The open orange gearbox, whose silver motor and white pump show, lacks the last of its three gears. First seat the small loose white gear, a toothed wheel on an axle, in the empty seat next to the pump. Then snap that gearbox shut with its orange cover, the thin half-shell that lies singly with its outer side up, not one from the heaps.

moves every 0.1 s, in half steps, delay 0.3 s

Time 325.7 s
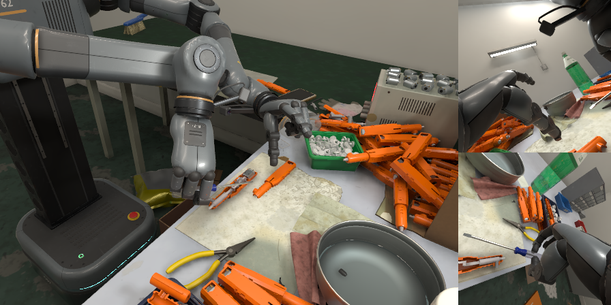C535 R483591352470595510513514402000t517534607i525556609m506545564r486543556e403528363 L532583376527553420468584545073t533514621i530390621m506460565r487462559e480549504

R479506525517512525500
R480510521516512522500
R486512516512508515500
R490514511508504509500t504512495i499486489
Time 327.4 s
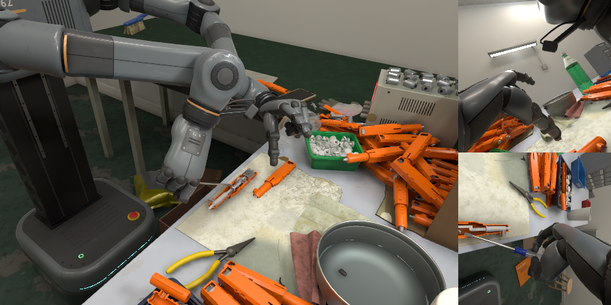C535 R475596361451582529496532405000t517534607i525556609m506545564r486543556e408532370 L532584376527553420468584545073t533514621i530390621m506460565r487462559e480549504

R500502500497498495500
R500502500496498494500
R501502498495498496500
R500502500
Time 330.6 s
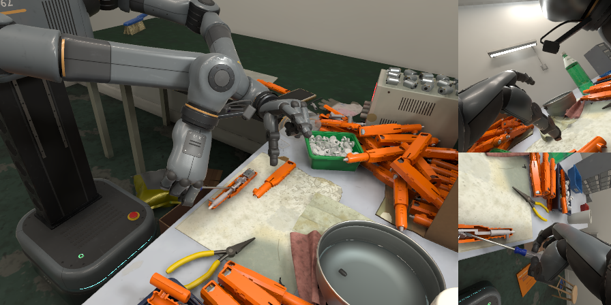C535 R477599361455586524500527404000t517534607i525556609m506545564r486543556e408533369 L532584376527553420468584545073t533514621i530390621m506460565r487462559e480549504

R499500502
R501500503
Rt502512495
hold
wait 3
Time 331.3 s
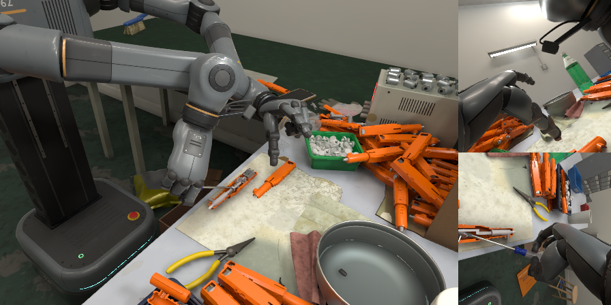C535 R477599361455586524500527404000t517534607i525556609m506545564r486543556e408534369 L532584376527553420468584545073t533514621i530390621m506460565r487462559e480549504

hold
hold
R499500502
R499500502500502500500
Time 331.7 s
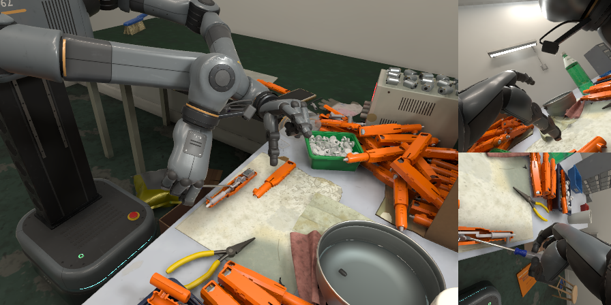C535 R477599361455586524500527404000t516534607i525556609m506545564r486543556e408534369 L532584376527553420468584545073t533514621i530390621m506460565r487462559e480549504

R497500501
R497500501500502500500
hold
R499500502500504500500
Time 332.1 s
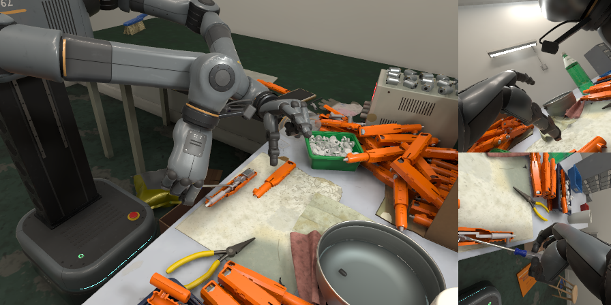C535 R477599361456586525499527404000t516534607i525556609m506545564r486543556e408534369 L532584376527553420468584545073t533514621i530390621m506460565r487462559e480549504

hold
R497498501500502500500
R497498501500502500500
R497500501500504500500
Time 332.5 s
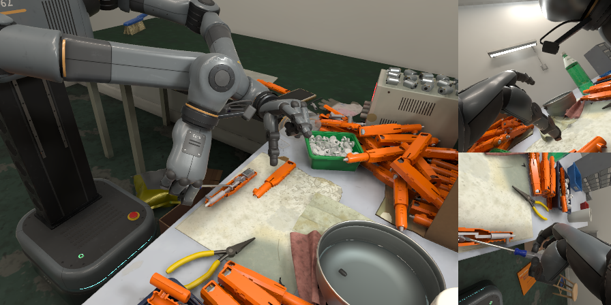C535 R477599362456586526497527404000t516534607i525556609m506545564r486543556e408534369 L532584376527553420468584545073t533514621i530390621m506460565r487462559e480549504

hold
R499500502501502498500
hold
hold
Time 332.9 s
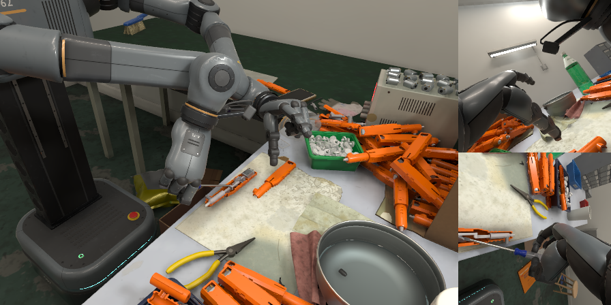C535 R476599362457586526495527404000t516534607i525556609m506545564r486543556e408534369 L532584376527553420468584545073t533514621i530390621m506460565r487462559e480549504

hold
hold
hold
R500502500
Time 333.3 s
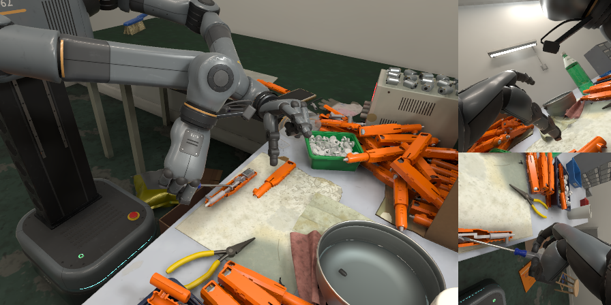C535 R476599362457586527495527404000t516534607i525556609m506545564r486543556e407534369 L532584376527553420468584545073t533514621i530390621m506460565r487462559e480549504

hold
R501502498
hold
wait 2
Rt505512495i499485489
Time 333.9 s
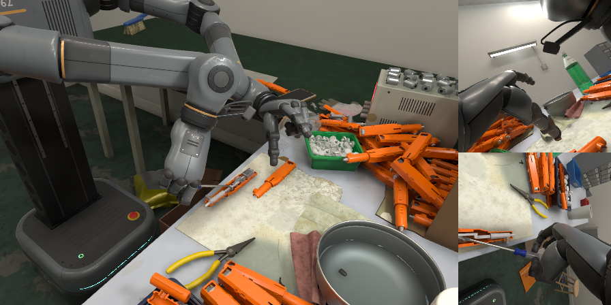C535 R476599362457586527495528404000t516534607i525556609m506545564r486543556e408534369 L532584376527553420468584545073t533514621i530390621m506460565r487462559e480549504

R500502500
hold
hold
hold
R502500501
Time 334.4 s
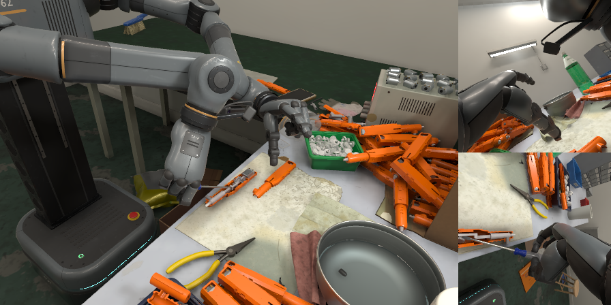C535 R476599362457586527495528404000t517533607i525556609m506545564r486543556e408534369 L532584376527553420468584545073t533514621i530390621m506460565r487462559e480549504

hold
hold
hold
hold
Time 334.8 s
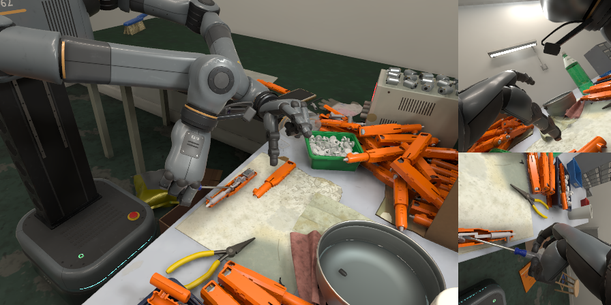C535 R476600362457586527495528404000t517533607i525556609m506545564r486543556e408534369 L532584376527553420468584545073t533514621i530390621m506460565r487462559e480549504

R499498502
hold
hold
R499500502
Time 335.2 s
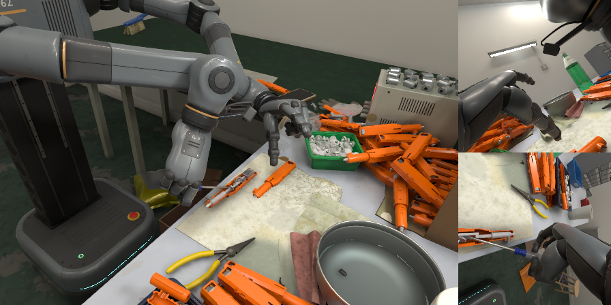C535 R477600362457586527495528404000t517533607i525556609m506545564r486543556e408534369 L532584376527553420468584545073t533514621i530390621m506460565r487462559e480549504

hold
hold
hold
hold
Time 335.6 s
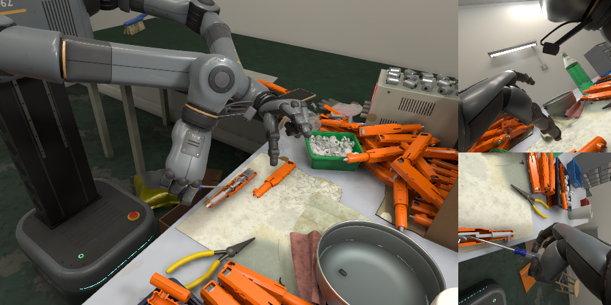C535 R476599362457586527495528404000t517533608i525556609m506545564r486543556e408534369 L532584376527553420468584545073t533514621i530390621m506460565r487462559e480549504

hold
hold
R499498502
hold
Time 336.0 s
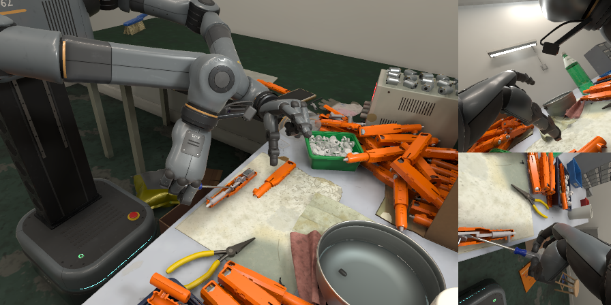C535 R476599362457586527495528404000t517533608i525556609m506545564r486543556e408534369 L532584376527553420468584545073t533514621i530390621m506460565r487462559e480549504

R499498502
hold
hold
R499498502
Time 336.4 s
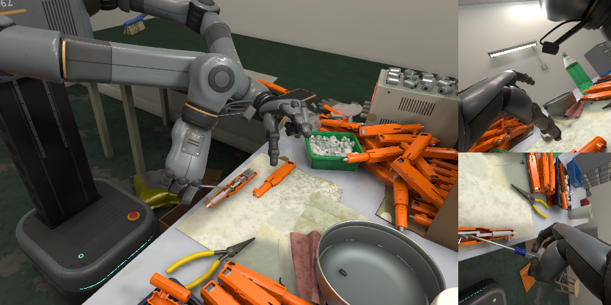C535 R476599363457586527495527404000t517533608i525556609m506545564r486543556e408534369 L532584376527553420468584545073t533514621i530390621m506460565r487462559e480549504

hold
hold
hold
hold
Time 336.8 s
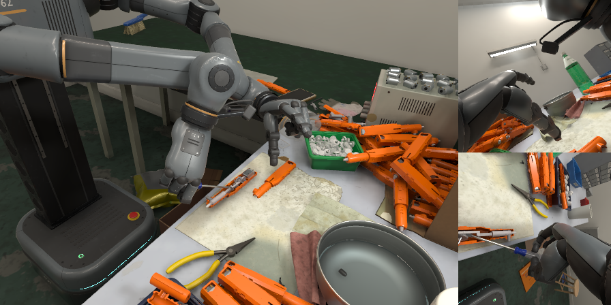C535 R476599363457586527495527404000t517533608i525556609m506545564r486543556e408534369 L532584376527553420468584545073t533514621i530390621m506460565r487462559e480549504

hold
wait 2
R497498501
hold
hold
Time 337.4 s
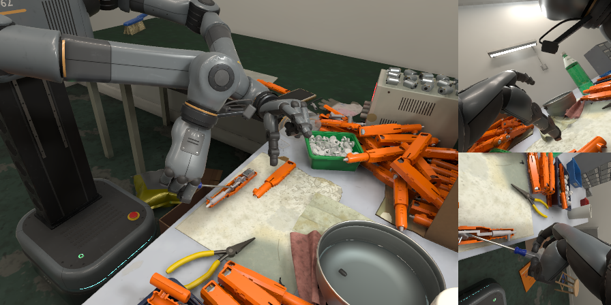C535 R476599363457586527495528404000t517533608i525556609m506545564r486543556e408534369 L532584376527553420468584545073t533514621i530390621m506460565r487462559e480549504

R500498500
hold
hold
hold
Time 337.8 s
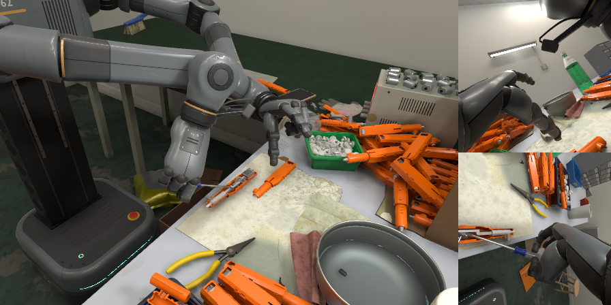C535 R476599363457586527495527404000t517533608i525556609m506545564r486543556e407534368 L532584376527553420468584545073t533514621i530390621m506460565r487462559e480549504

hold
hold
hold
R501500503
R501498503
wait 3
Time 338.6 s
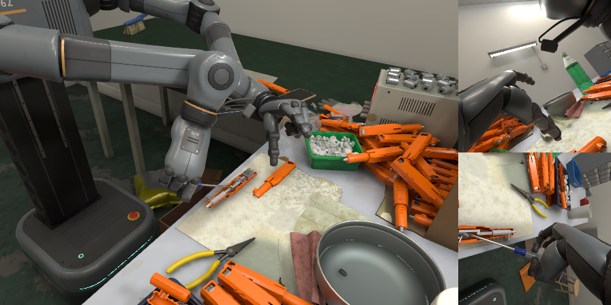C535 R476598363457586527495528404000t518533608i525556609m506545564r486543556e408534369 L532584376527553420468584545073t533514621i530390621m506460565r487462559e480549504

hold
R498498499
hold
R500498500
hold
R500498500
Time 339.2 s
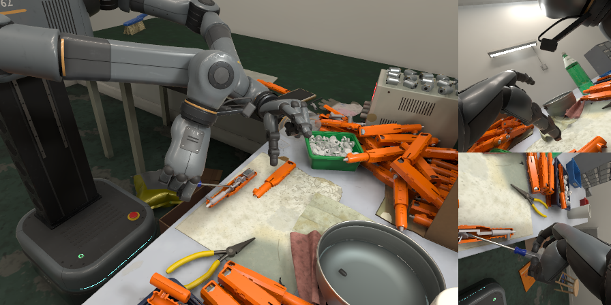C535 R476598363457586527495528404000t518533608i525556609m506545564r486543556e407533368 L532584376527553420468584545073t533514621i530390621m506460565r487462559e480549504

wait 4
R501502498
hold
hold
R502500501
hold
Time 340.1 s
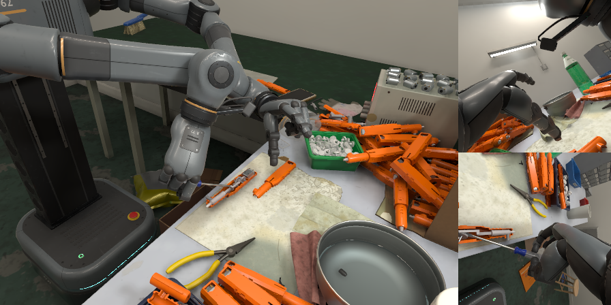C535 R476598363457586527495527404000t518533608i525556609m506545564r486543556e407534369 L532584376527553420468584545073t533514621i530390621m506460565r487462559e480549504

R501500503
hold
hold
Rt502512495i499486489
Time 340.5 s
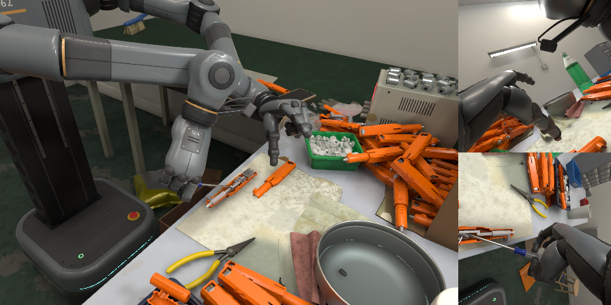C535 R476598363457586527495528404000t518533608i525556609m506545564r486543556e408534369 L532584376527553420468584545073t533514621i530390621m506460565r487462559e480549504

hold
R502500501
hold
hold
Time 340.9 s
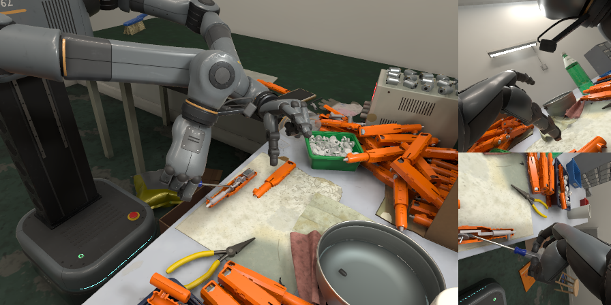C535 R476598363457586527495527404000t517533608i525556609m506545564r486543556e408534369 L532584376527553420468584545073t533514621i530390621m506460565r487462559e480549504

hold
hold
hold
hold
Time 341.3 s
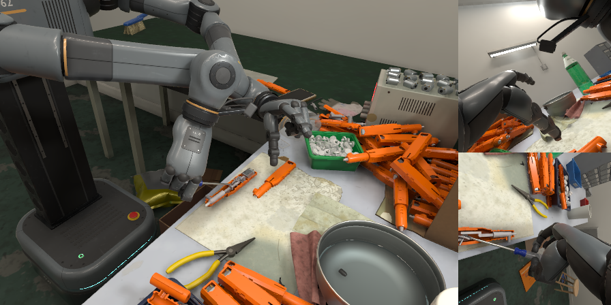C535 R477598364457586527495528404000t517533608i525556609m506545564r486543556e408534369 L532584376527553420468584545073t533514621i530390621m506460565r487462559e480549504

hold
hold
hold
hold
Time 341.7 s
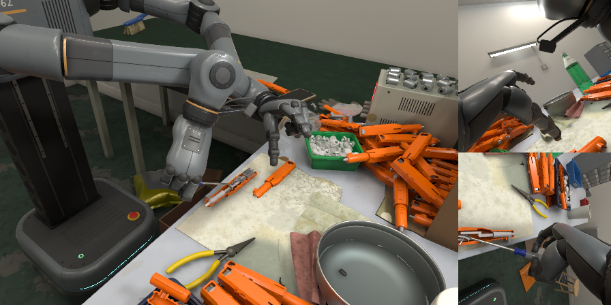C535 R477598363457586527495527404000t517533608i525556609m506545564r486543556e408534369 L532584376527553420468584545073t533514621i530390621m506460565r487462559e480549504

hold
hold
hold
hold
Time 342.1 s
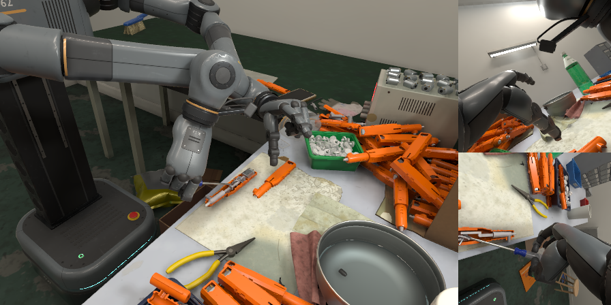C535 R477598363457586527495528404000t517533608i525556609m506545564r486543556e408534369 L532584376527553420468584545073t533514621i530390621m506460565r487462559e480549504

hold
hold
hold
hold
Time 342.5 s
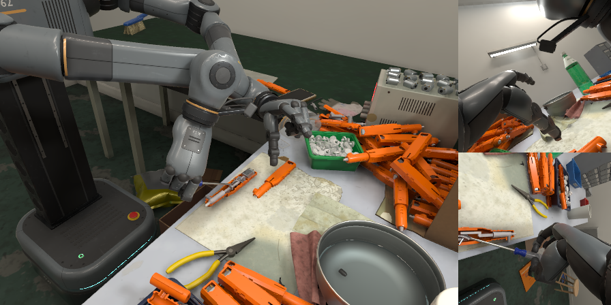C535 R477598363457586527495528404000t517533608i525556609m506545564r486543556e408534369 L532584376527553420468584545073t533514621i530390621m506460565r487462559e480549504

hold
hold
hold
hold
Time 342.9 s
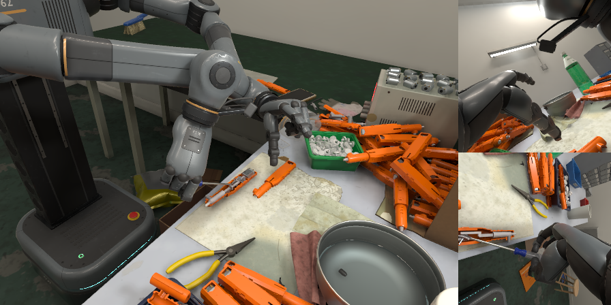C535 R477598363457586527495528404000t517533608i525556609m506545564r486543556e408534369 L532584376527553420468584545073t533514621i530390621m506460565r487462559e480549504

hold
hold
hold
hold
hold
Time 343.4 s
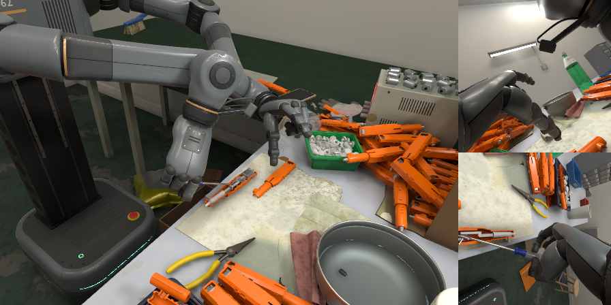C535 R477598363457586527495528404000t517533608i525556609m506545564r486543556e408534369 L532584376527553420468584545073t533514621i530390621m506460565r487462559e480549504

hold
hold
hold
hold
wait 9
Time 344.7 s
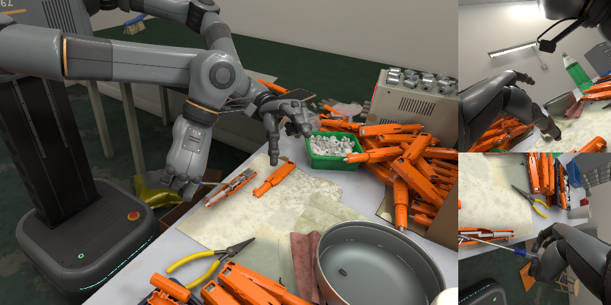C535 R477598363457586527495528404000t517533608i525556609m506545564r486543556e408534369 L532584376527553420468584545073t533514621i530390621m506460565r487462559e480549504

hold
Rt504512495
hold
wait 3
R498498499
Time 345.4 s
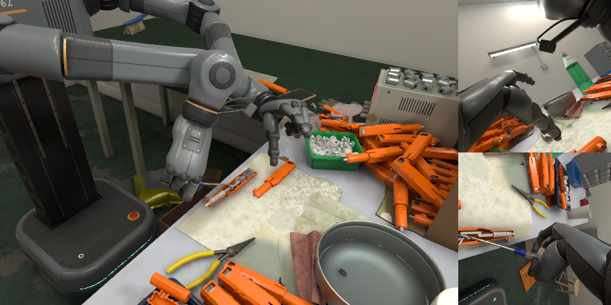C535 R477598363457586527495528404000t517533608i525556609m506545564r486543556e408534369 L532584376527553420468584545073t533514621i530390621m506460565r487462559e480549504

hold
hold
hold
R500498500
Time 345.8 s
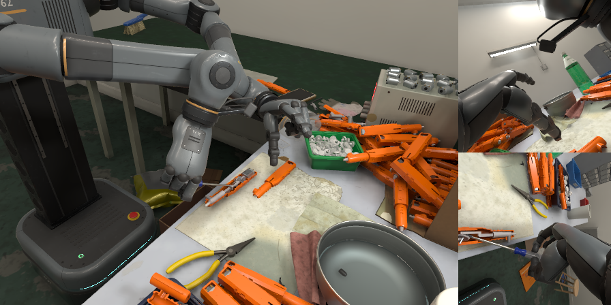C535 R477598363457586527495527404000t517533608i525556609m506545564r486543556e408534369 L532584376527553420468584545073t533514621i530390621m506460565r487462559e480549504

hold
hold
hold
hold
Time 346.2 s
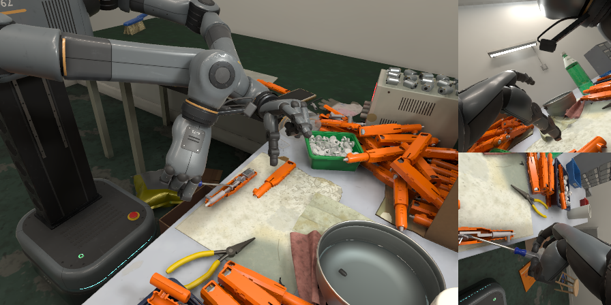C535 R477598363457586527495528404000t517533608i525556609m506545564r486543556e408533369 L532584376527553420468584545073t533514621i530390621m506460565r487462559e480549504

R499498502
hold
hold
R497500501
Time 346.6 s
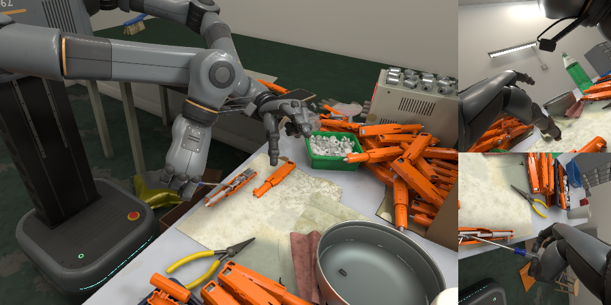C535 R476598363457586527495527404000t517533608i525556609m506545564r486543556e408533369 L532584376527553420468584545073t533514621i530390621m506460565r487462559e480549504

hold
hold
hold
hold
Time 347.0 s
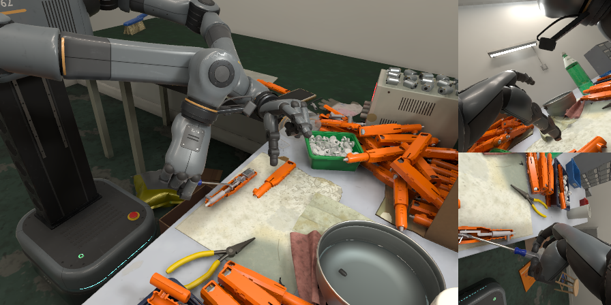C535 R476598364457586527495527404000t517533608i525556609m506545564r486543556e408533369 L532584376527553420468584545073t533514621i530390621m506460565r487462559e480549504

hold
R500498500
hold
hold
